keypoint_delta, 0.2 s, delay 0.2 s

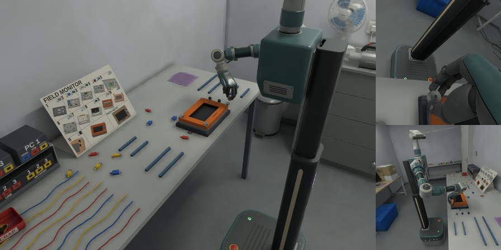R 209 821 1459, -1 100 0, 50 0 -87, 13, tips 15 32 124, 24 59 125, 6 60 126, -10 43 56, -22 42 51. Base. Camera 1715, -1 57 82, 100 2 0

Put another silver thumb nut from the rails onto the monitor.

R477512477500501483501500518t502518494i498492497m500490496r500500500l501499500 B500500500
